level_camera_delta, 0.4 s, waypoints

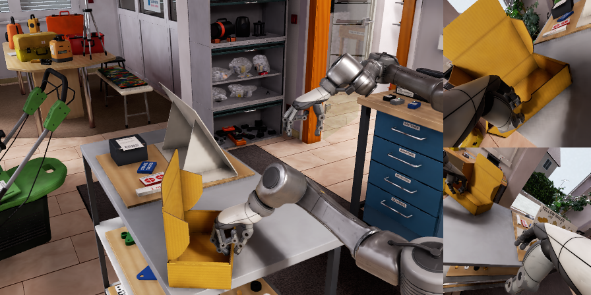R 251 488 1260, -6 100 0, -100 -6 -1, 74, tips 11 6 134, 26 97 136, 7 96 135, -11 43 71. L 14 635 856, -3 100 1, 98 3 -18, 9, tips 17 -40 133, 24 -66 135, 7 -65 134, -11 -46 61. Base. Camera 692, -1 39 92, 100 2 0

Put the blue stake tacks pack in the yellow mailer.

R500500500500500500499t500500500i500500500m500500500r500500500 L500490500500498500515t498511502i501495501m500493501r500503511 B500500500
